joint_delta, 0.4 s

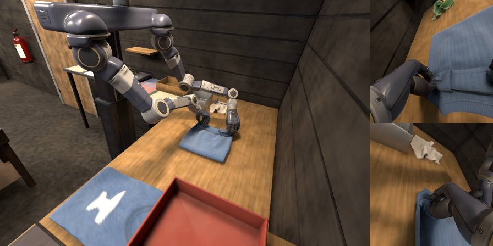R joints -36 43 -66 50 19 -41 34, 329 296 839, 2 2 -100, 50 86 3, 0, tips 16 43 122, 21 58 126, 4 54 124, -12 50 122, -28 52 109. L joints 48 36 -44 52 64 -73 -85, 517 299 839, 2 -3 -100, -49 87 -3, 1, tips 16 -42 122, 20 -59 126, 4 -58 125, -13 -54 122, -28 -55 110. Torso joints 711. Base. Camera 634 -614 1469, -35 75 -55, 89 45 5

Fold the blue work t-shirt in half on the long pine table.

R451522514436515526504522t499481503i500510499m500513501r500515500l500512500 L499516511459512501466523t499519502i501491500m500490500r500487500l501488500 B500500500
